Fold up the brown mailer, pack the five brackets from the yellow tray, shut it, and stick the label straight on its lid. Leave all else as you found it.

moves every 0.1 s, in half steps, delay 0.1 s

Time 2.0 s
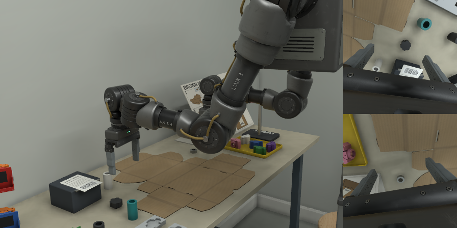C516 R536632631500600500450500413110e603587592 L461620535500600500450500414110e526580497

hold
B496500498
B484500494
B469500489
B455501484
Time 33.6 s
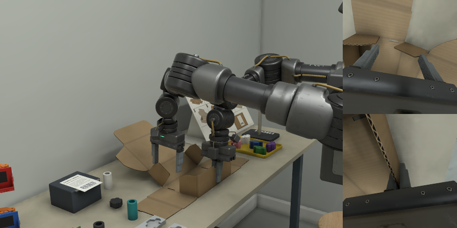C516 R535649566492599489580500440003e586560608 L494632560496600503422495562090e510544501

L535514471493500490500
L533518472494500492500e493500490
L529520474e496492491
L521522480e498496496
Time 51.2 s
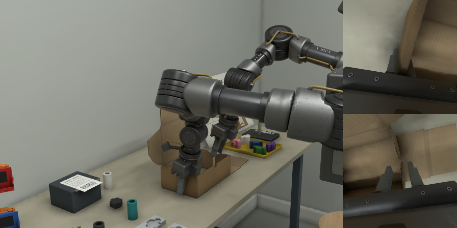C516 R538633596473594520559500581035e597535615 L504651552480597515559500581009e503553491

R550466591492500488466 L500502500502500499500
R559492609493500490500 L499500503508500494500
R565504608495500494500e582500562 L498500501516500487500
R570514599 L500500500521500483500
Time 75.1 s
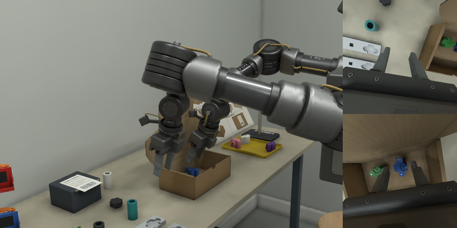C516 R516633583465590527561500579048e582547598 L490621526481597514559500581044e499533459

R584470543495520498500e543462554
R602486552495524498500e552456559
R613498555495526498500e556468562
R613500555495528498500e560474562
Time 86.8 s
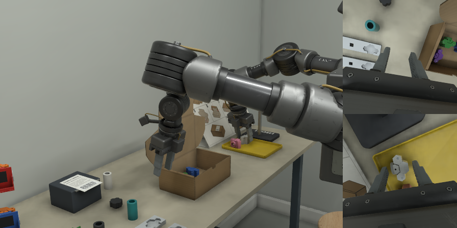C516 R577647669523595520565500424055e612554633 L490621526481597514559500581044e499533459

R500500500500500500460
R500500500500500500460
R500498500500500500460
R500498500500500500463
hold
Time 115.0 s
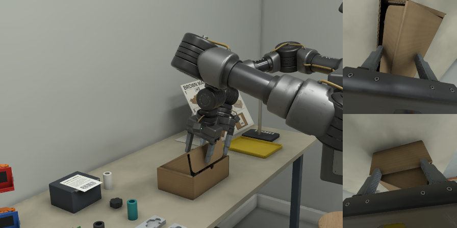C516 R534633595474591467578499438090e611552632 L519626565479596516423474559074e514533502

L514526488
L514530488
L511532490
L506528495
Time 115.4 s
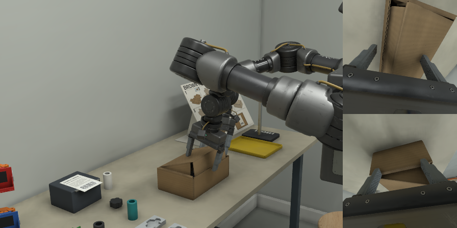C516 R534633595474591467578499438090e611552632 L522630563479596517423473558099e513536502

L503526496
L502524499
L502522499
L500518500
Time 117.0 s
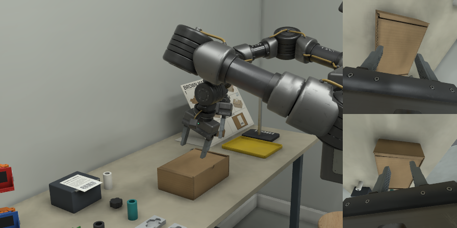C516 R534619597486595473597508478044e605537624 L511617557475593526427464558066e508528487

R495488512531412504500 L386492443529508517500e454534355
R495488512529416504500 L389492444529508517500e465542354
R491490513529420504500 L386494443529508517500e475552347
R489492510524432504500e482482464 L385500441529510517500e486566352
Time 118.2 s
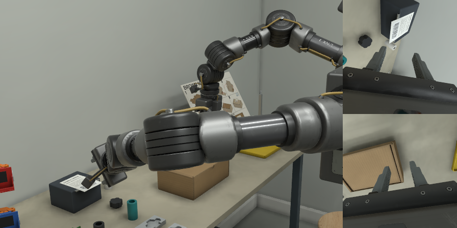C516 R530615601495600504561500579044e594524604 L443618520458549577457415531060e501559416

L482526500
L492516502
hold
hold
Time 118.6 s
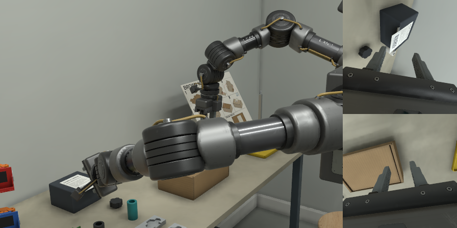C516 R530615601495600504561500579044e594524604 L438622519458546578459414529060e500563418

hold
hold
hold
L501500502
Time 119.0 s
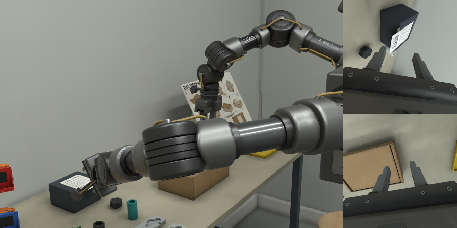C516 R530615601495600504561500579044e594524604 L438623519458546578459414529060e500564418

R503500501
hold
L501498502
R500500500
hold
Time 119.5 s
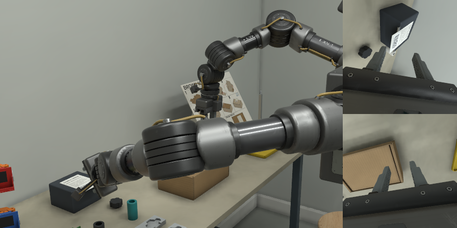C516 R531615601495600504561500579044e594524604 L438622519458546578459414529060e500563418

L499506503
L495512512
L491520522
L486524530
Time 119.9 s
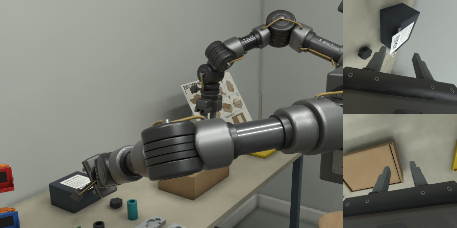C516 R530615601495600504561500579044e594524604 L437624521458546578459414529060e499564419

L483526533
L482524536
L484518530501500502500
L489512523
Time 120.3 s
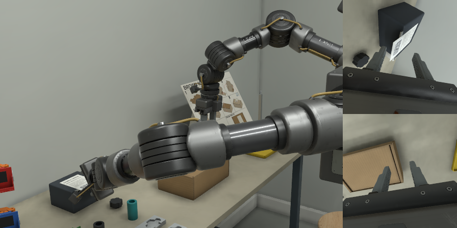C516 R530615601495600504561500579044e594524604 L434629528459546578459414529060e497568428

L495508512
hold
hold
L500498500500500500460
L500498500500500500460
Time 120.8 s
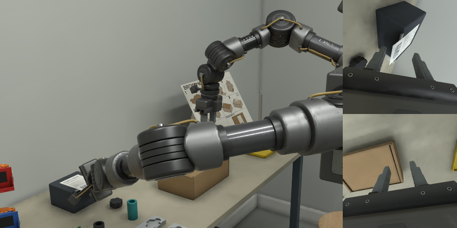C516 R530615601495600504561500579044e594524604 L432631530458546579459413529060e496570431

R500500500 L500500500500500500460
L500500500500500500460
L500500500500500500464
hold
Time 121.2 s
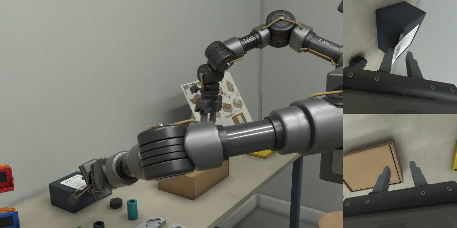C516 R530615601495600504561500579044e594524604 L432631530458546579459413529022e496570431

hold
hold
hold
hold
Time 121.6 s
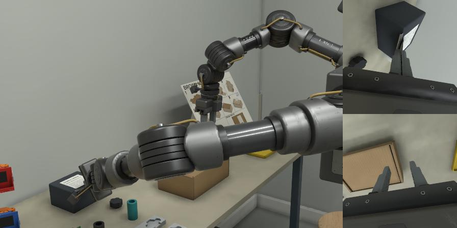C516 R530615601495600504561500579044e594524604 L432631530458545579459413529000e496570431

L502492499
L502484499e499482498
L504472498
L505462497
L507452496
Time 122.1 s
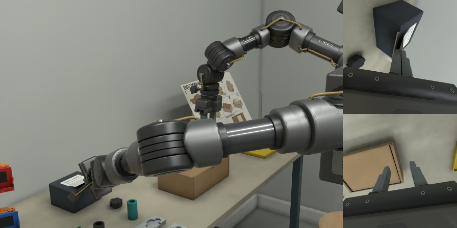C516 R530615601495600504561500579044e594524604 L433628530458546579459413529000e496567431

L511446495
L524446499
L544450507
L576462527500502500500
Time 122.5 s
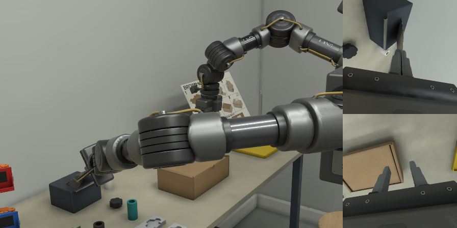C516 R530615601495600504561500579044e594524604 L435617529458546579459413529000e497561426

L606478545e502484495
L622490555501502502500e498486510
L623494557501502502500e495492521
L622498555e492498533
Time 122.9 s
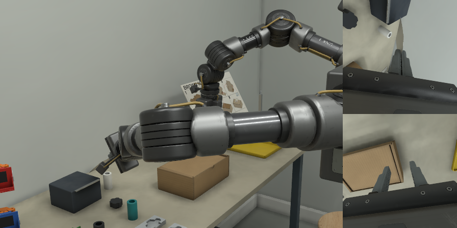C516 R530615601495600504561500579044e594523604 L455612537459545579460413529000e498557425

L620494556502504499500e490494543
L620498556e488500557
L619496559501502502500e488494575
L620502561501502502500e489496590
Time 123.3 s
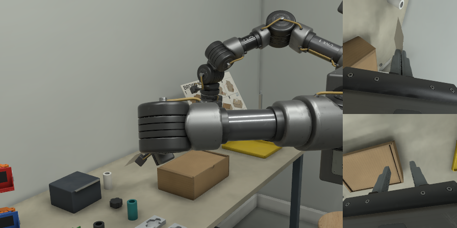C516 R530615601495600504561500579044e594524604 L480611549460544580461413529000e496557434

L615506563501502502500e495498601
L611506565e501500614
L604510560500502500500e507498617
L586508551501502502500e514492607
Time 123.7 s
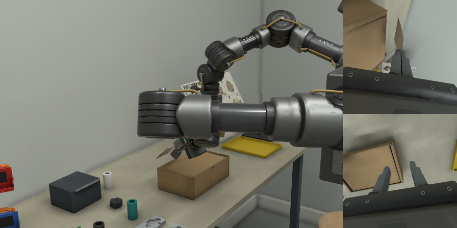C516 R530615601495600504561500579044e594524604 L504612562460544581462412529000e494557455

L573506542501502502500e518490594
L551504530e518490572
L535500521e514490551
L516502510e509494527
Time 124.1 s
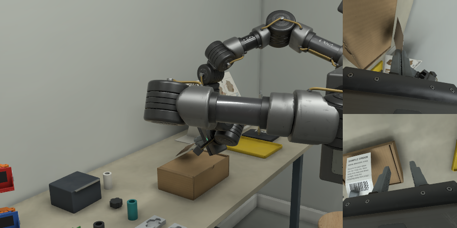C516 R530615601495600504561500579044e594524604 L519613571461543581463412529000e497555475

Le506496508
L499500498
hold
hold
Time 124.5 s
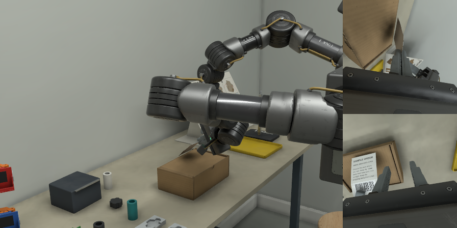C516 R530615601495600504561500579044e594524604 L522614573461543581463412529000e498554478

R491504491 L502512499
R482506482 L501524497500498500500
R471510470499500498500 L504528494
R464512464498500496500 L507524492
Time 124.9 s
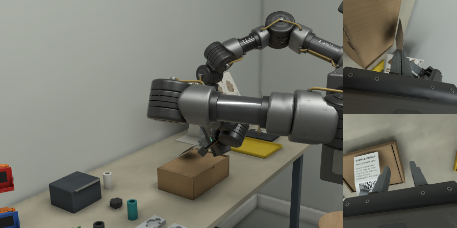C516 R529615599495600504561500579044e592525602 L522616573460543581463412529000e498557478

R458516456497498495500 L513524489
R452516453 L515528490
R448520450496498497500e451554433 L513532491
R452524453496500496500e452562428 L512532492
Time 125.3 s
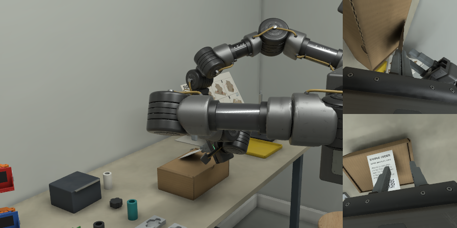C516 R520618591498600502561500579044e584531591 L524621571460543581463412528000e497564477

R461532462e463554436 L506530495
R473534473 L504522498
R489536487 L504516500
R497534499 L503512501e502526495
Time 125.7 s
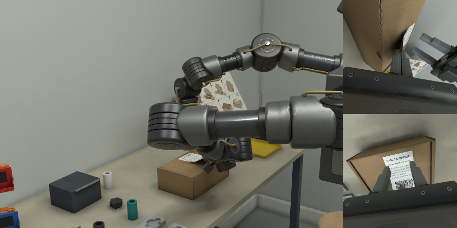C516 R512625582500600500561500579044e576542578 L526628569460543581463412528000e498571476

R501528502
R500520500
R500518500
R500518500
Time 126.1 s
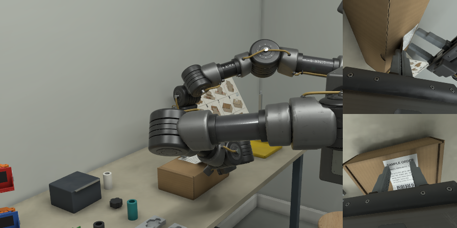C516 R511630582500600500561500579044e575546578 L526629569460543581463412528000e498574475

R500512500
L500500500500500500520
L498498501
L497492504
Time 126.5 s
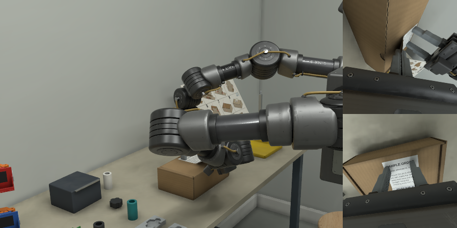C516 R511632582500600500561500579044e575547578 L526629569460543581463412528000e498574475

L496490504
L496490504
R500506500499500498500
hold
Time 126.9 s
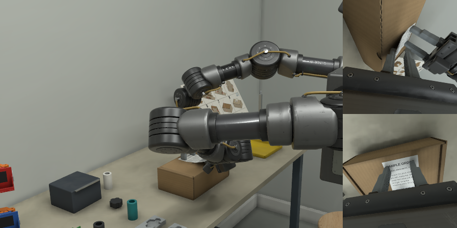C516 R511632582499600501561500579044e575547578 L525628570460543581463412528020e497572475

hold
hold
hold
hold
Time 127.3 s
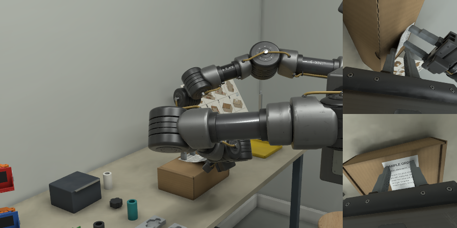C516 R511632582500600500561500579044e575547578 L525627570460543581463412528020e497572475

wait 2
L501498493
L505494484
L511488477
L512484471
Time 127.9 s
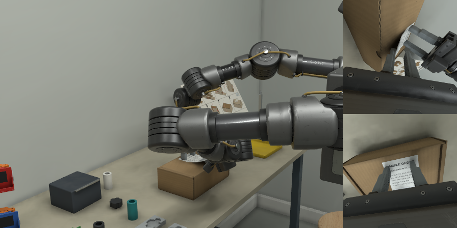C516 R511632582500600500561500579044e575547578 L526627568460543581463412528020e497572474

L515482468e497528472
L516482465e503564456
L499486467499500498500e494492474
L478490471498500496500e489400496
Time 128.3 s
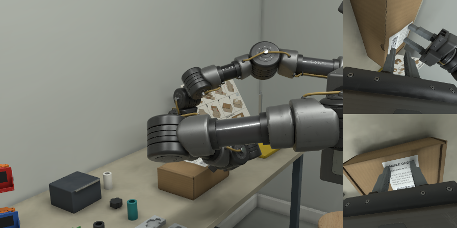C516 R511632582500600500561500579044e575547578 L529623561460543581463412529020e497578468

R505496497 L459486467496498497500e493360495
R513484494 L447490453493498495500e497382463
R526482480 L436488438490498494500e495410424
R539488467 L430484428490496494500e498444394
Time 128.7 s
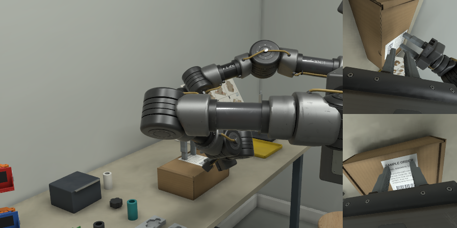C516 R513631582500600500561500579044e575545579 L522620554461546580460413530020e495557464

R535504471 L430486428490496494500e502480376
R520512486 L431484434492498493500e509494375
R506518495 L438486444492498493500e513502393
R502518499 L449490452493498495500e514498421
